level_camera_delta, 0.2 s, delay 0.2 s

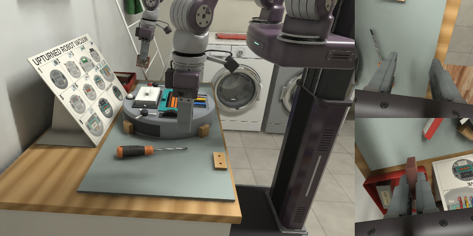R -140 267 1104, -17 99 -1, -7 -2 -100, 13. L 26 265 505, -1 100 0, -14 0 -99, 52. Base. Camera 436, 1 46 89, 100 -3 0

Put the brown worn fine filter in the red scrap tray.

R413541555503502510487 L500500500 B500500500
